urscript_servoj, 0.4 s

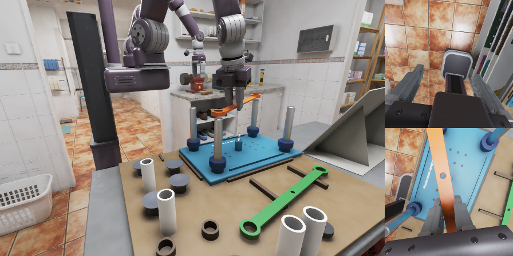R joints 58 21 22 122 47 20 48, 268 -413 1067, 22 13 -97, 49 -87 0, 23. L joints -1 23 13 106 0 38 1, 439 180 1137, 0 0 -100, 0 -100 0, 94. Torso joints 873. Base. Camera -108 -884 1192, 40 86 -32, 90 -43 -2
servoj([1.0108, 0.3738, 0.3831, 2.1208, 0.8152, 0.3576, 0.8331]) # right
rq_move(192) # right
servoj([-0.0215, 0.4001, 0.2245, 1.8487, 0.0004, 0.6692, 0.0211]) # left
rq_move(0) # left
set_torso([0.873])
set_base([0.000, 0.000, 0.0000])

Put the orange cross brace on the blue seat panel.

servoj([1.0158, 0.3908, 0.4406, 2.0768, 0.8911, 0.3419, 0.7494]) # right
rq_move(255) # right
servoj([-0.0214, 0.3991, 0.2248, 1.8499, 0.0004, 0.6685, 0.0211]) # left
set_base([0.000, 0.000, -0.0002])
